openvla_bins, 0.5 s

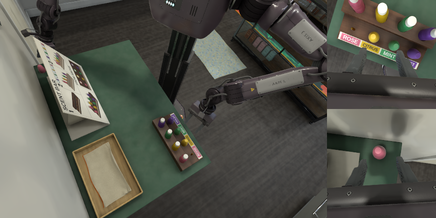R -656 -270 999, -48 68 56, -68 -69 26, 56. L 133 80 864, -37 65 66, -74 -64 22, 56. Base. Camera 909, 15 -47 -87

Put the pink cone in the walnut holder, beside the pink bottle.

110 159 150 126 127 130 60 128 128 128 128 128 128 129 128 128 128
